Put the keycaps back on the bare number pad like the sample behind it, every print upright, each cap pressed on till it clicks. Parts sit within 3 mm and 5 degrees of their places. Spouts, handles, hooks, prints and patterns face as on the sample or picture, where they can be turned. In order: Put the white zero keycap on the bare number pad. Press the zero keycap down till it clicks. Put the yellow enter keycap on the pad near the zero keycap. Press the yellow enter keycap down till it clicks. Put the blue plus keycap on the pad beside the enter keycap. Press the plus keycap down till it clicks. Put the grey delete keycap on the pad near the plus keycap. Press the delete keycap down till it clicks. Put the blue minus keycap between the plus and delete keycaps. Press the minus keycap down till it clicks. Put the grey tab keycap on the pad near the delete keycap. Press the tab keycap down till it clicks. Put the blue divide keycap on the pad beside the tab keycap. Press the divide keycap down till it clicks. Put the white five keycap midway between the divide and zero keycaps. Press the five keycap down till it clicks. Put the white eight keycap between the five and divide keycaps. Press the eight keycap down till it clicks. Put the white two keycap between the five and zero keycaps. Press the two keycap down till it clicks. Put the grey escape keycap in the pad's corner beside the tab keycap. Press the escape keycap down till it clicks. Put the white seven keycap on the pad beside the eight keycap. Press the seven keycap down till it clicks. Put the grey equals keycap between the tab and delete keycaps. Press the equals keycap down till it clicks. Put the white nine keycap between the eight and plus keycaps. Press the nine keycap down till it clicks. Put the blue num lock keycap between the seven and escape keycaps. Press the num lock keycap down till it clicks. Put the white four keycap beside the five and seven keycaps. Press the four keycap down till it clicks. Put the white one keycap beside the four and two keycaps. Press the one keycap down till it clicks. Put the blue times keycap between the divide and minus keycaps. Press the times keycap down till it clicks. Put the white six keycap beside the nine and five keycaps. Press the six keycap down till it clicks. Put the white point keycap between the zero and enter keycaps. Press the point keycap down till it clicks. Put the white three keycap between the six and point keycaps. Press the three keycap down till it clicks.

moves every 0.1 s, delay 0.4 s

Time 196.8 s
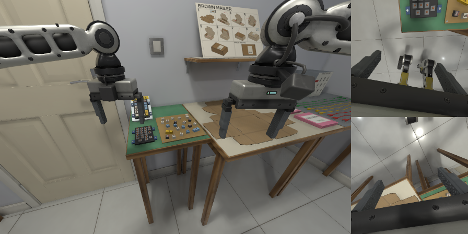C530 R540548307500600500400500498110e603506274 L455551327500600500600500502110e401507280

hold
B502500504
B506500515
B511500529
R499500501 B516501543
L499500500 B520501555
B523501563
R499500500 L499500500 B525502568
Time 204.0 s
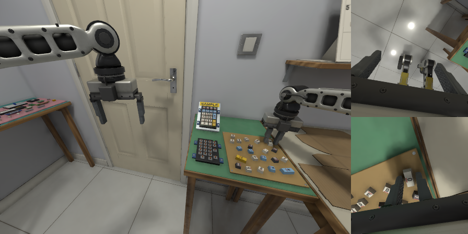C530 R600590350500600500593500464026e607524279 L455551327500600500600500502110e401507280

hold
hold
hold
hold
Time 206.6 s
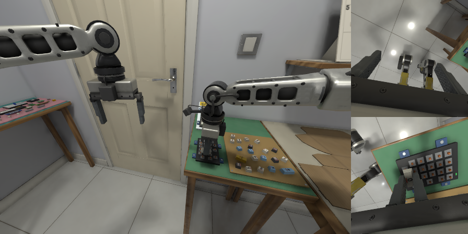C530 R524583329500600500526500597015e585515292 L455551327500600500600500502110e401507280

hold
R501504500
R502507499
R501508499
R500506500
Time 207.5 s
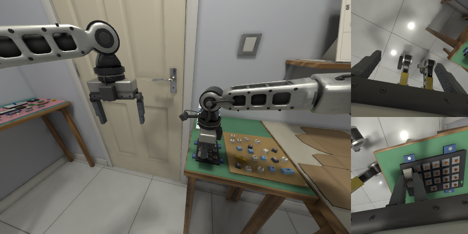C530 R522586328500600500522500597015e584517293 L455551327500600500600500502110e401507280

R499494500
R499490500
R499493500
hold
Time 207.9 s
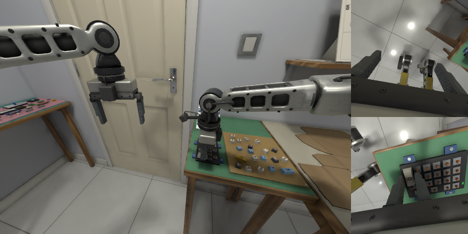C530 R522587328500600500522500598022e584517294 L455551327500600500600500502110e401507280

hold
R500500500500500500478
hold
hold
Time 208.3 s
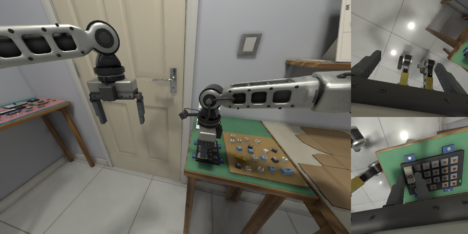C530 R522584328500600500522500598022e584516293 L455551327500600500600500502110e401507280

hold
hold
R500503500
R500506500
R500508500
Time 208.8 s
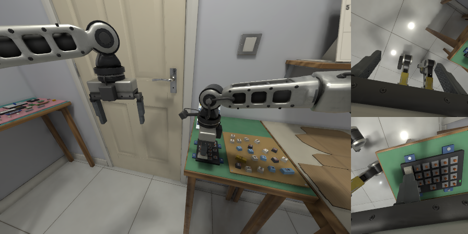C530 R522584328500600500522500598000e584516293 L455551327500600500600500502110e401507280

R500509500
R500511500
R500514500
hold
R500514500
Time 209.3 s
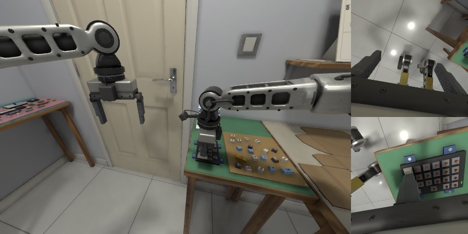C530 R522586328500600500522500598000e584517294 L455551327500600500600500502110e401507280

hold
hold
R500502500e498497500
R503492500499501500526
R517485500500505500500
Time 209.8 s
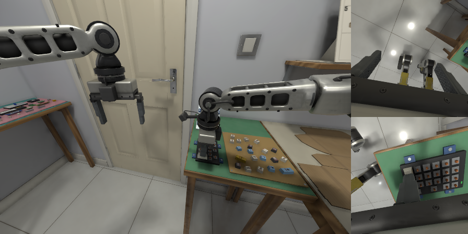C530 R522586328500600501522499597000e584517294 L455551327500600500600500502110e401507281

R534484498500510501500
R549491498500515501500
R557498498500518500500
R554504497500518499500
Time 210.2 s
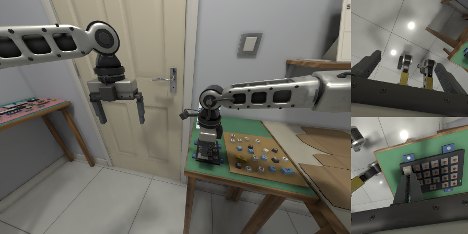C530 R523584328500600500524500597021e584516293 L455551327500600500600500502110e401507280

R546507498500515499500e526505477
R532509498500510500500e516503484
R519509499500506500500e509504491
R508506500e504504497
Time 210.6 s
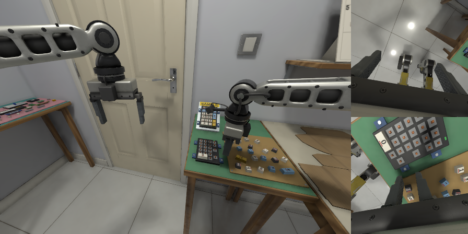C530 R545581327499600500546500589026e599516284 L455551327500600500600500502110e401507280

hold
hold
R500500500
R500501500
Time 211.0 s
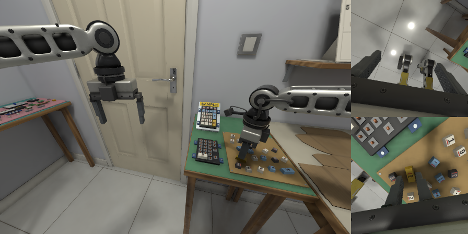C530 R558585327500600500558500582026e608518276 L455551327500600500600500502110e401507280

R500505500
R500510499500501500500
R500511499
R500509500
R500505500
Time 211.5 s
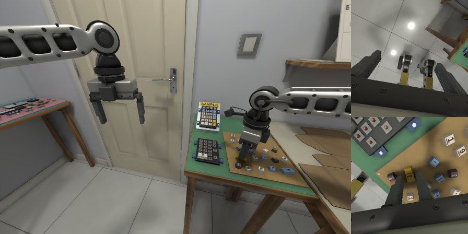C530 R558585327500600500558500582026e608519276 L455551327500600500600500502110e401507280

R500502500
R500501500
R500501500500500500474
hold
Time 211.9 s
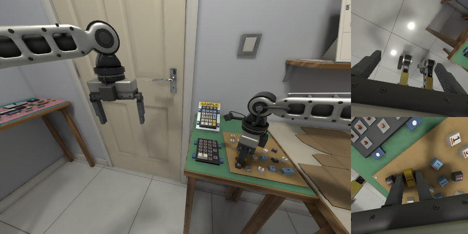C530 R558590327500600500558500581026e608520277 L455551327500600500600500502110e401507280

hold
hold
hold
hold
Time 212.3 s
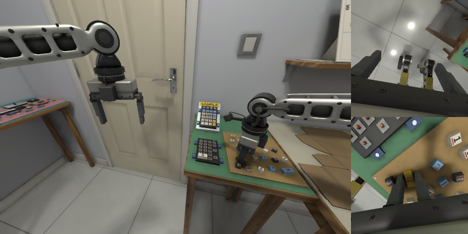C530 R558590327500600500558500581016e608521277 L455551327500600500600500502110e401507280

R500494500
R500488500500498500500
R496487501500491500500
R492489501500481500500
R487489501500469500500
R483489501500460500500e490493508
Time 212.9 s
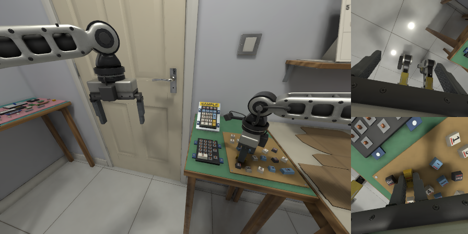C530 R558588327500600500558500581015e608520276 L455551327500600500600500502110e401507280

R481492501500455500500
R480495501500453500500
R480498501500453500500
R480500501500452500500
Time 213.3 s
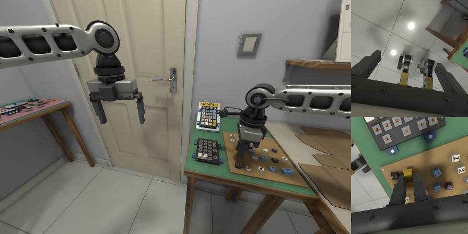C530 R553583327500600500525500597015e606519278 L455551327500600500600500502110e401507280

R480501501500452500500
R481502501500453500500e487500511
R482503501500457500500
R485504501500463500500
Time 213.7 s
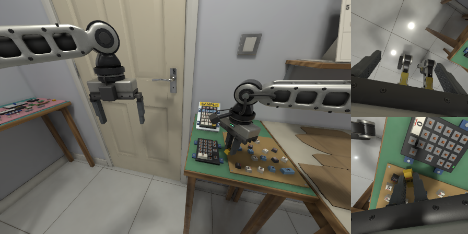C530 R544581327500600500455500589015e602518282 L455551327500600500600500502110e401507280

R490506501500475500500
R494506500500486500500
R498503500500493500500
hold
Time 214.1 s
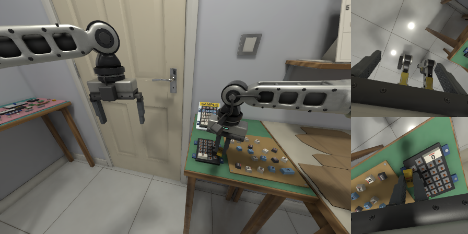C530 R536582328500600500409500541015e596519287 L455551327500600500600500502110e401507280

R500500500
hold
R500501500
R500504500
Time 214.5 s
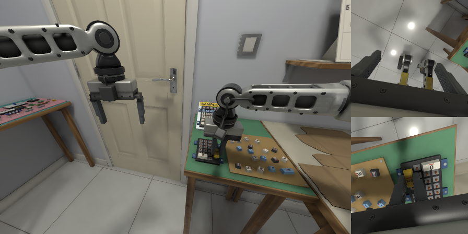C530 R534584328500600500402500522015e594521289 L455551327500600500600500502110e401507280

R500507499
R500507499
R500506500
R500504500
R500502500500500500510
R500501500500500500507
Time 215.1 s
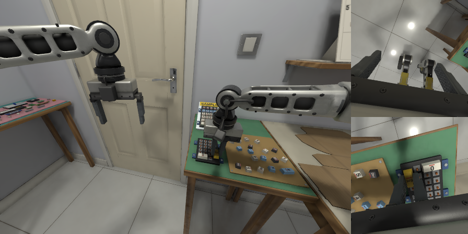C530 R534585327500600500402500522015e594521289 L455551327500600500600500502110e401507280

hold
hold
R500499500
R500494500
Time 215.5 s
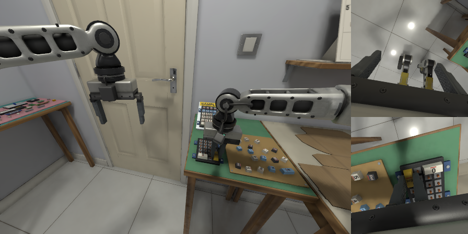C530 R534587327500600500402500522019e594522289 L455551327500600500600500502110e401507280

R500490501
R500492501
hold
hold
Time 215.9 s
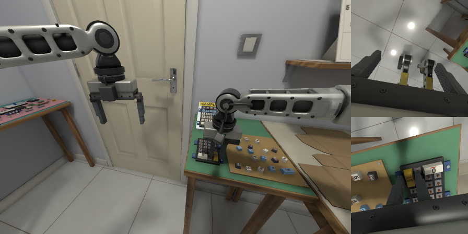C530 R534587327500600500402500522022e594522289 L455551327500600500600500502110e401507280

hold
R500501499500500500478
hold
R500500500
hold
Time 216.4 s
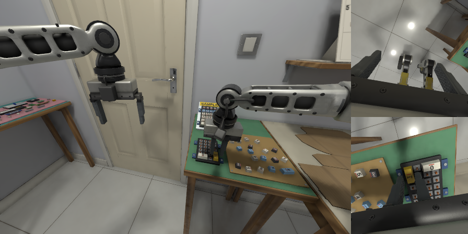C530 R534584328500600500402500522022e594521289 L455551327500600500600500502110e401507280

R500501500
R500505500
R500508500
R500508500
R500510500
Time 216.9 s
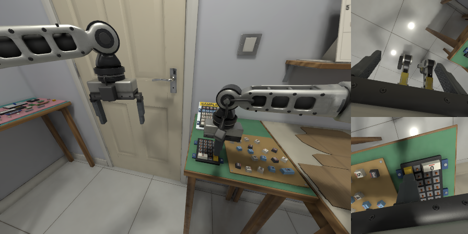C530 R534584327500600500402500522000e594521289 L455551327500600500600500502110e401507280

R500513500
R500515500
hold
hold
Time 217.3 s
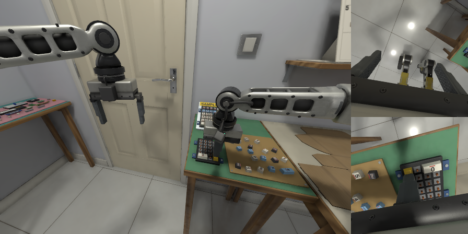C530 R534586328500600500402500522000e594522289 L455551327500600500600500502110e401507280

R500502500e500497499
R503492500499501500526
R515485497500510500500
R530483492501521501500
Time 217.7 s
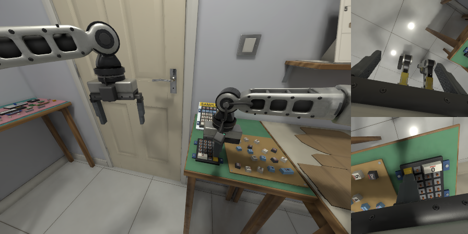C530 R534587328500600501402500522000e594523290 L455551327500600500600500502110e401507281

R544489489501529501500
R551495487500534500500
R554498487499536499500e532504464
R555500487499537500500e529506462
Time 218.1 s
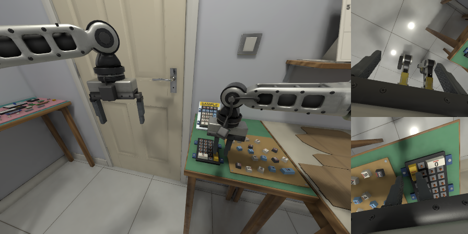C530 R539582326500600500405500533026e596520287 L455551327500600500600500502110e401507280

R555501486500537500500
R553503486500536499500
R548506488500532499500
R541508490500528500500
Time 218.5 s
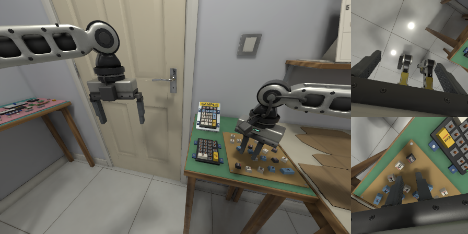C530 R561580321500600500435500576026e611522273 L455551327500600500600500502110e401507280

R529509493499519500500
R516509496499511499500
R507506499500505499500
hold
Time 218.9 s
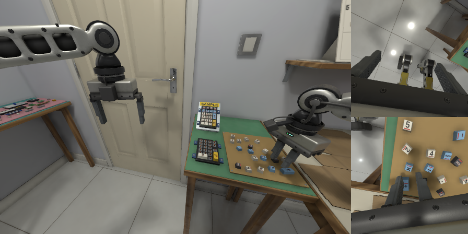C530 R584582316500600500481499598026e622528256 L455551327500600500600500502110e401507280

hold
hold
R500505499
R500511499
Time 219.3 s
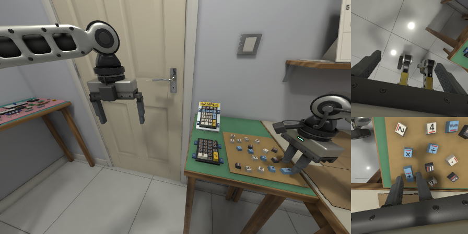C530 R590585314500600500497500600026e624531251 L455551327500600500600500502110e401507280

R500511500
R500508500
R500506500
R500503500
hold
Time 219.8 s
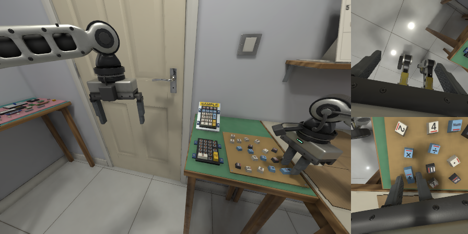C530 R590587314500600500496500600026e624531251 L455551327500600500600500502110e401507280

R500500500500500500474
hold
hold
hold
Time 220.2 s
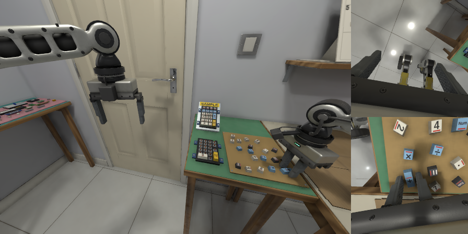C530 R590590314500600500496500600026e624532251 L455551327500600500600500502110e401507280

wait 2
R500494500
R498488501500499500500
R489487505500493500500
R477489510500484500500e492487519
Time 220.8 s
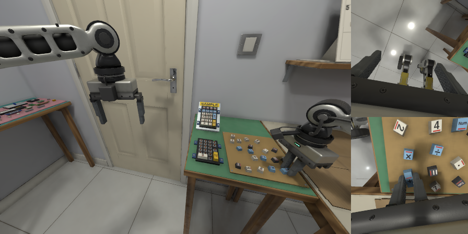C530 R590590314500600500496500600015e624532251 L455551327500600500600500502110e401507280

R464489516500474500500e486482530
R453488520500467500500
R447492523500464500500
R445496524500462501500
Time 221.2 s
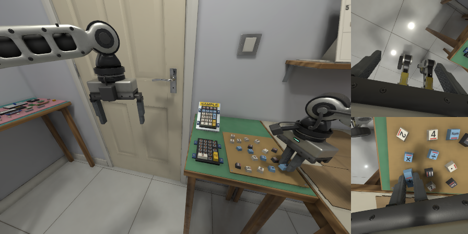C530 R587585316500600500488500599015e624531252 L455551327500600500600500502110e401507280

R444499524500461501500
R445501524500461500500e462492540
R450503522500465500500e463495534
R458505519501471501500e467500527
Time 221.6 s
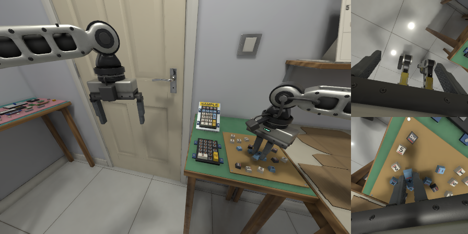C530 R566581325501600500441501581015e615523268 L455551327500600500600500502110e401507280

R471506512501480501500
R484505507500488500500
R493502503500494500500
R498501501
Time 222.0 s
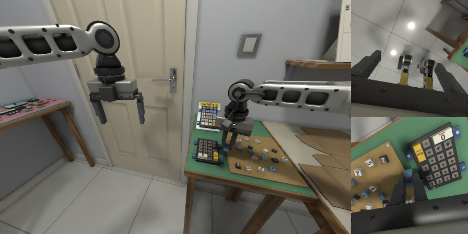C530 R543582334500600499407501538015e598520286 L455551327500600500600500502110e401507280

hold
hold
hold
hold
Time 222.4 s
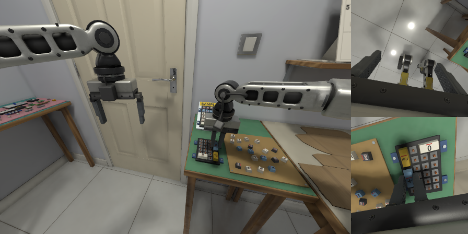C530 R536584337500600500402500521015e591521291 L455551327500600500600500502110e401507280

R500504500
R500507500
R501508499
R501506500
R500504500
R500502500500500500510
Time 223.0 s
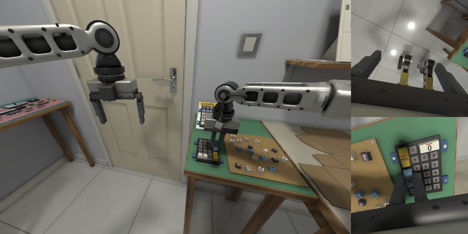C530 R536585337500600500402500522015e591521291 L455551327500600500600500502110e401507280

R500501500500500500507
hold
hold
R500499500
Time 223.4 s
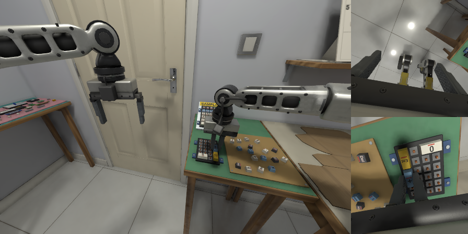C530 R536587337500600500402500522015e591523291 L455551327500600500600500502110e401507280

R500494500
R500490500
R500493500
hold
hold
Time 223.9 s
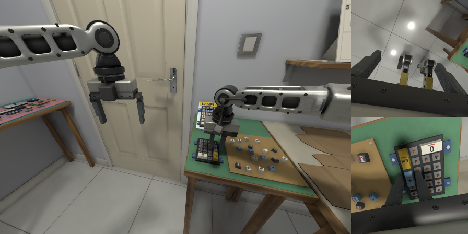C530 R536587337500600500402500522024e591523291 L455551327500600500600500502110e401507280

hold
hold
R500500500500500500478
hold
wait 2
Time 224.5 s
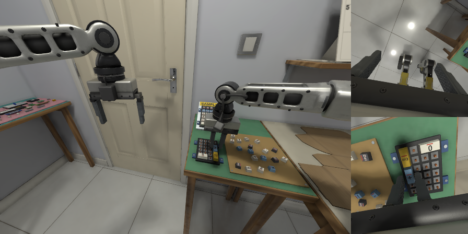C530 R536584337500600500402500522022e591522291 L455551327500600500600500502110e401507280

R500501500
R500504500
R500508500
R500509500
R500510500
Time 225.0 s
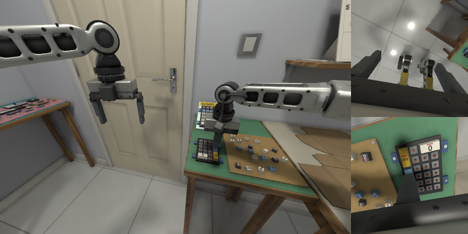C530 R536584337500600500402500522000e591522291 L455551327500600500600500502110e401507280

R500513500
R500515500
hold
hold
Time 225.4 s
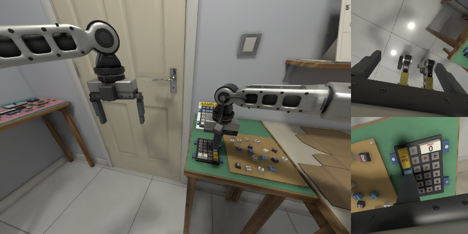C530 R536586337500600500402500522000e591522292 L455551327500600500600500502110e401507280

R500502500
R501492499499502500526
R504485495500514500500
R508483490501527500500e510488490
R512489486500538500500e514489487
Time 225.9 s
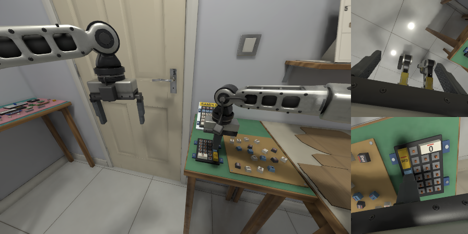C530 R536586337500600501402500522000e591523292 L455551327500600500600500502110e401507281

R514495484500546501500e516491485
R515499483500549500500
R514500482500549500500
R514501482500549500500
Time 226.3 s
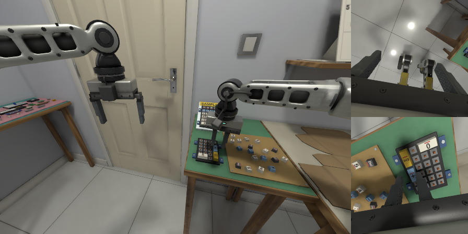C530 R538581335500600500409500542026e593520289 L455551327500600500600500502110e401507280

R515502483500548500500
R514505484499544500500e513498486
R511508487499538500500e510500489
R507510491500526500500e506501493
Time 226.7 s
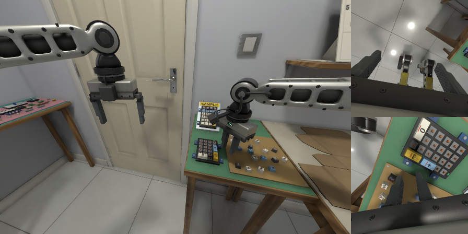C530 R544580327500600500460500592026e601517283 L455551327500600500600500502110e401507280

R504510495500515500500
R502505498500507500500
hold
hold
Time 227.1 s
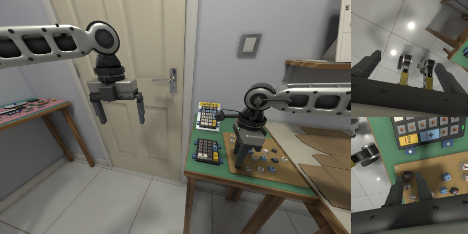C530 R550582320500600500525500597026e607517277 L455551327500600500600500502110e401507280

hold
R500505500500498500500
R500510500500497500500
R500511500
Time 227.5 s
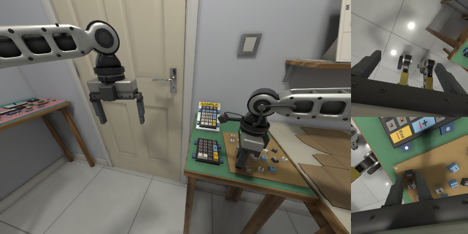C530 R552585319500600500538500592026e608518275 L455551327500600500600500502110e401507280

R500509500
R500505500
R500503500
hold
